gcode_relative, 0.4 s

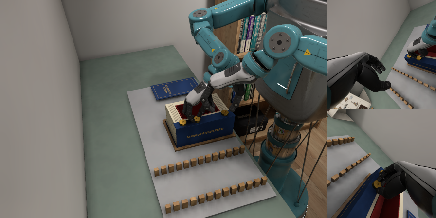R 481 49 127, 1 0 -100, 100 3 1, 10, tips 9 34 123, 24 62 125, 6 57 123. L 483 227 311, 0 0 -100, -90 43 0, 35, tips 16 -22 124, 24 -72 126, 7 -72 125. Base. Camera 756 698 748, -18 -75 -64, -96 28 -5

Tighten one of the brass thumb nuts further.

T1 G91 G1 X0.0 Y0.0 Z0.0 A0.0 B0.0 C0.0 S14.6
T1 M100 (thumb) -14.7 -29.4 11.5
T1 M100 (index) 2.5 15.1 5.0
T1 M100 (middle) 1.0 10.8 4.7
T2 G91 G1 X0.0 Y0.0 Z0.0 A0.0 B0.0 C0.0 S35.3
